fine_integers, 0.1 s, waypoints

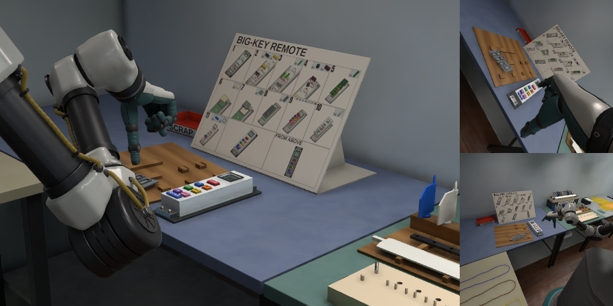R 418 -359 167, 11 -14 -99, 95 -27 14, 72, tips 15 -12 123, 15 106 124, 6 44 74, -10 40 66, -21 39 60. Base. Camera -866 -582 582, 95 6 -32, 6 -100 -1
41788,-35862,16699,23787,17771,58,7196,1509,-1229,12299,1534,10554,12377,598,4380,7443,-973,4019,6636,-2144,3925,5990,0,0,0

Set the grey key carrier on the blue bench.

42478,-32483,16062,24007,18755,-42,7101,1492,-1200,12307,1559,10563,12422,583,4343,7522,-976,4043,6650,-2128,3967,6077,-37,-33,1
